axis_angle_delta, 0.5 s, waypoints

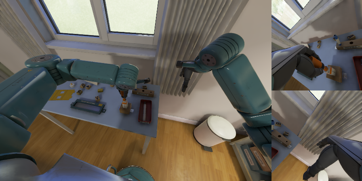R 565 -107 247, 0 0 -100, 100 0 0, 96, tips 15 -12 123, 21 106 124, 4 106 125. L 467 184 165, 0 0 -100, -67 -74 0, 20, tips 14 -28 124, 24 -62 125, 7 -63 125. Base. Camera 167 23 548, 66 20 -73, 29 -96 0

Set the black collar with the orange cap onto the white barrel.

right position: 0.0 0.0 0.0
left position: 0.0 0.0 -0.7; rotation: 0.01 -0.01 1.00 7.9; gripper: 0.5; thumb: 0.3 -2.0 -0.6; index: -0.2 1.0 -0.3; middle: -0.1 0.9 -0.4
base: 0.0 0.0 0.0
